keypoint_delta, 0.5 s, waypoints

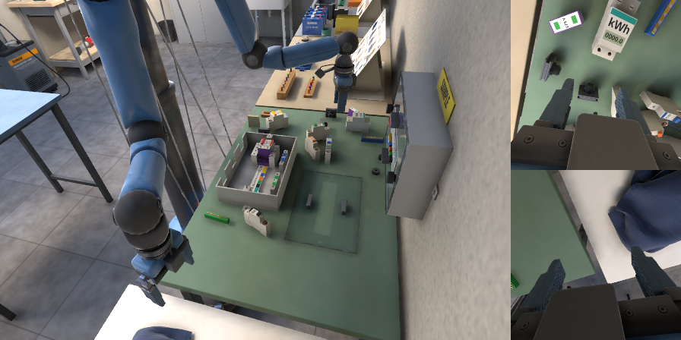R -230 606 338, 0 100 0, -45 0 -89, 94. L 267 627 1038, -2 100 -5, -3 -5 -100, 60. Base. Camera 738, -6 67 74, 100 8 0

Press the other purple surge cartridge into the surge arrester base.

R500500500 L577511546543504520467496504 B500500500
